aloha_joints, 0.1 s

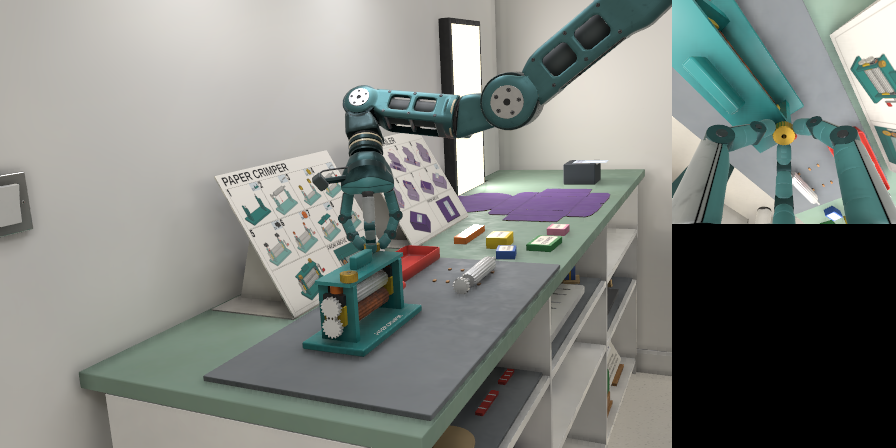R joints 23 45 53 39 -110 78, 570 -135 999, 0 0 -100, -2 -100 0, 25, tips 0 -21 151, 18 11 152, -18 10 152. Torso joints 812. Base. Camera 560 1089 1277, 6 -98 -19, -100 -4 -7
[0.398, 0.782, 0.924, 0.686, -1.915, 1.364, 0.17, 0.000, -0.021, 0.151, 0.018, 0.011, 0.152, -0.018, 0.010, 0.152, 0.812, 0.000, 0.000, 0.000]

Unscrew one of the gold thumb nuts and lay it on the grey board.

[0.407, 0.659, 1.164, 0.704, -1.724, 1.782, 0.16, 0.000, -0.021, 0.151, 0.018, 0.010, 0.151, -0.018, 0.010, 0.151, 0.812, 0.000, 0.000, 0.000]
